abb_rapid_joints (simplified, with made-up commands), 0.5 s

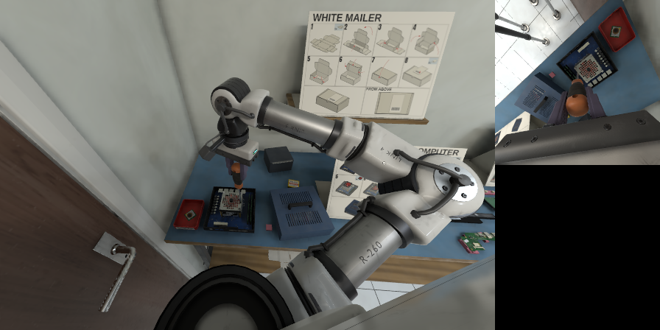R joints 82 104 -67 127 -65 99 -84, 574 -88 255, 0 -1 -100, 72 70 -1, 31. Torso joints 675. Base. Head -16 45. Camera 248 -23 619, 68 -20 -71, -28 -96 0
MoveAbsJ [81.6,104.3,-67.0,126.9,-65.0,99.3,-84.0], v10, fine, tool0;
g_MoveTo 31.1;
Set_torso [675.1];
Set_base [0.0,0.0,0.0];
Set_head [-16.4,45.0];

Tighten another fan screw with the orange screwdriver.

MoveAbsJ [82.8,103.1,-66.4,129.8,-64.8,99.5,-141.7], v40, fine, tool0;
g_MoveTo 21.5;
Set_torso [677.0];
